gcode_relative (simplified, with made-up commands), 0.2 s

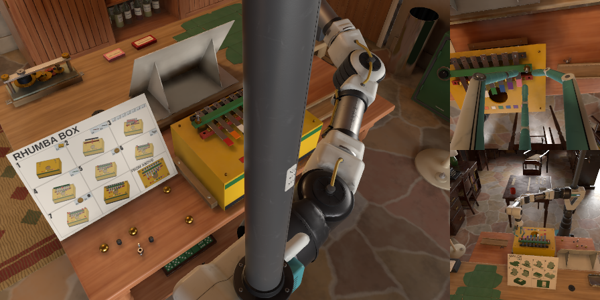R 550 -595 1024, 0 4 -100, -64 -77 -3, 36, tips 0 -24 200, 21 12 199, -21 12 199. Base. Camera -111 172 1759, 49 -44 -76, -66 -75 0

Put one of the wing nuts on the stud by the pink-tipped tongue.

G91 G1 X-0.1 Y2.2 Z1.2 A-0.1 B0.0 C0.0 S35.6
M100 (base) 0.0 -17.1 0.0
